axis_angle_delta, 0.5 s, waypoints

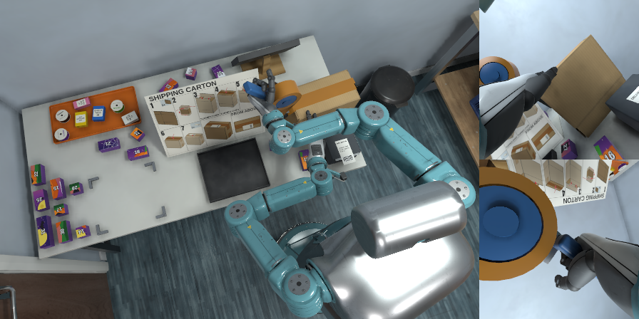R 635 -18 1240, 68 -66 31, 73 57 -38, 0, tips 1 32 121, 16 39 71, 6 39 67. L 434 -105 978, 41 -20 -89, -80 39 -46, 30, tips 55 -104 75, 27 -143 97, 4 -155 101. Base. Camera 173 343 2226, 26 -14 -96, -51 -86 -1

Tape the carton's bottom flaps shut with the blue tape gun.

right position: 1.4 6.1 -4.7; rotation: -0.98 0.20 0.02 20.0; thumb: 0.1 0.2 0.0; index: -0.1 0.0 -0.3; middle: -0.1 0.3 -0.7
left position: -0.1 0.1 -1.1; rotation: 0.48 0.88 0.02 3.3; gripper: 1.5; thumb: 0.1 0.0 0.0; index: -0.1 0.6 0.6; middle: 0.2 1.7 1.5
base: 0.0 -0.1 0.0
